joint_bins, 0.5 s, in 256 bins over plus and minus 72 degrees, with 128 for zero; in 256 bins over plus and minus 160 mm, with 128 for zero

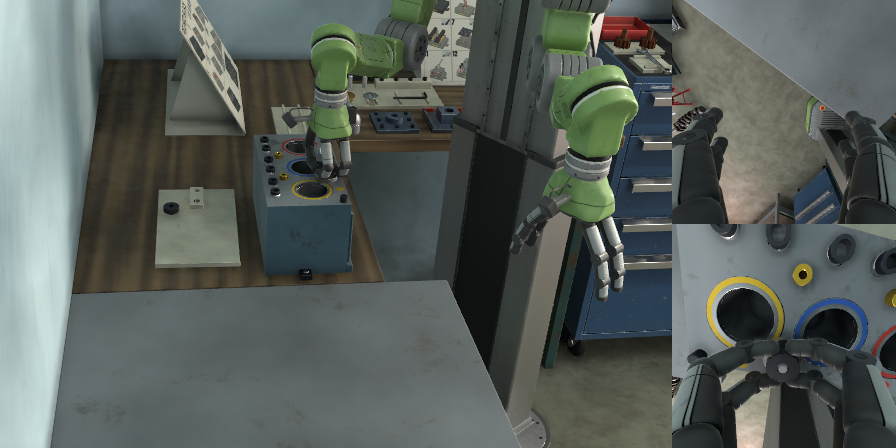R joints -19 -50 72 89 123 144 -108, 334 -109 157, 0 0 -100, -35 -94 0, 5, tips 18 -12 129, 18 9 129, -18 9 129, -18 -9 130. L joints 40 -8 96 26 65 -154 115, 417 480 291, 0 0 -100, 0 -100 0, 126, tips 18 74 147, 18 -74 147, -18 -74 147, -18 74 147. Torso joints 836. Base. Camera 1465 1076 1017, -60 -61 -51, -74 67 6

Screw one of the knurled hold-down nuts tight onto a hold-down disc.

128 138 113 137 118 140 217 0 128 128 128 128 127 128 128 127 128 128 128 128 128 128 127 129 128 128 128 255 128 128 128 128 128 128 128 128 128 128 128 128 130 128 128 128
